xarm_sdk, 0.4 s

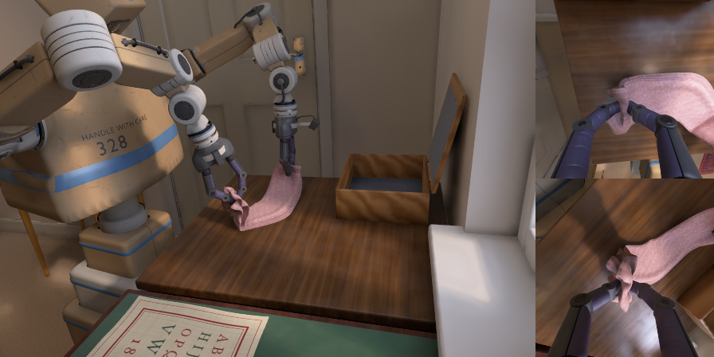R 358 22 72, 19 22 -96, 59 76 29, 1, tips 0 -9 146, 0 8 146. L 406 228 58, 1 -7 -100, 14 -99 7, 1, tips 0 7 146, 0 -10 146. Base. Camera 816 -663 457, -43 81 -39, 90 43 -10
right.set_servo_cartesian([358.4, 21.6, 72.4, 163.3, 0.8, 142.1])
right.set_gripper_position(8)
right.move_thumb(0.0, -9.5, 145.7)
right.move_index(0.0, 8.3, 146.3)
left.set_servo_cartesian([406.1, 228.4, 58.4, 176.1, 0.1, 7.9])
left.set_gripper_position(5)
left.move_thumb(0.0, 6.9, 145.6)
left.move_index(0.0, -10.4, 146.1)
base.move(0.0, 0.0, 0.0)

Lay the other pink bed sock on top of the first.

right.set_servo_cartesian([377.8, 57.5, 74.7, 151.2, 3.7, 152.6])
right.set_gripper_position(0)
right.move_thumb(0.0, 22.5, 124.7)
right.move_index(0.0, -35.9, 111.6)
left.set_servo_cartesian([405.9, 228.3, 58.5, 176.1, 0.2, 7.9])
left.set_gripper_position(0)
left.move_thumb(0.0, -24.7, 124.0)
left.move_index(0.0, 34.4, 112.5)
base.move(0.1, 0.0, 0.0)
